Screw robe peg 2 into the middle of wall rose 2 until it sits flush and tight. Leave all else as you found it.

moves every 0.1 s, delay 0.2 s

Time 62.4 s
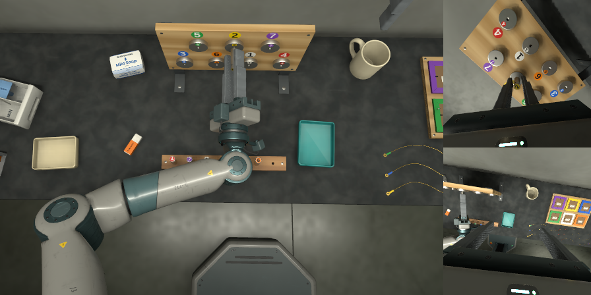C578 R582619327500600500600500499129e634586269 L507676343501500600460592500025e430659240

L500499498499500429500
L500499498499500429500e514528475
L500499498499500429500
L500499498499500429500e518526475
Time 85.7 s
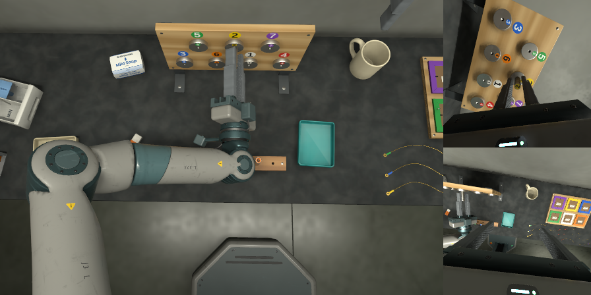C578 R583619327500600500600500499129e634586269 L507676344501501600436423501025e435633261

L500499499500500452475
L500499499500501480500
L500499499501501512500
L500499499501501538500e508482514
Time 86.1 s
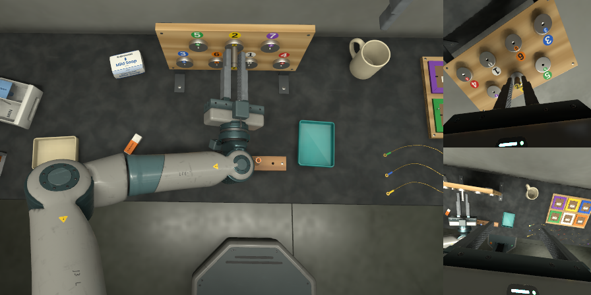C578 R582619327500600500600500499129e634586269 L507676344501501600403474501016e432640256

L500499499502500549500
L500498499501500551500
L500498499501500548500
L500498499500500534500
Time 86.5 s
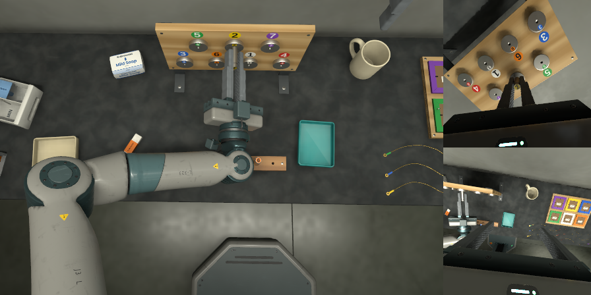C578 R582619327500600500600500499129e634586269 L507676344501500600420440501016e434634260

hold
hold
hold
hold
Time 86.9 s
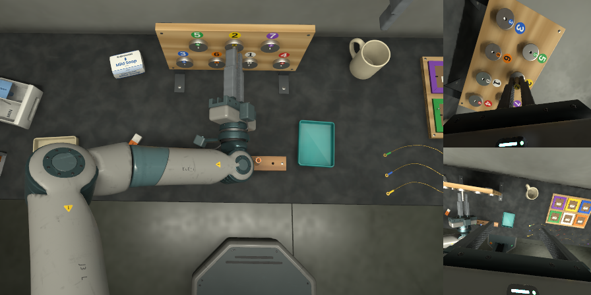C578 R582619327500600500600500499129e634586269 L507676344501500600447415501015e436630263

L500499499500500501525
hold
L500499499
hold
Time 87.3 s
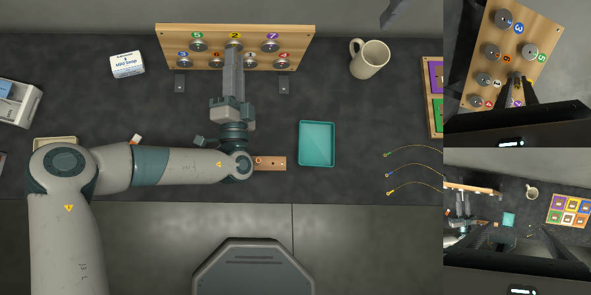C578 R582619327500600500600500499129e634586269 L507676344501500600447415501040e436630263

L500499496500500500510e502498502
L500499492
L500499484500500500510
L500499476
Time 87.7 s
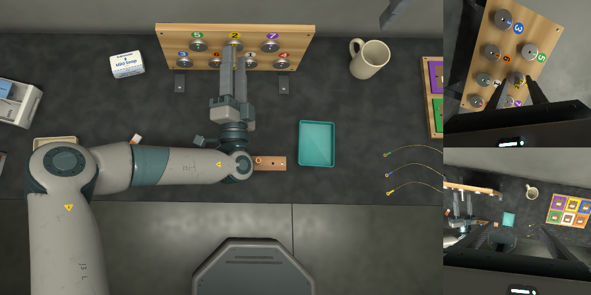C578 R582619327500600500600500499129e634587269 L507676343501500600447415501060e436629263

L499499468
L499499464
L499499464
L499498468501500500500
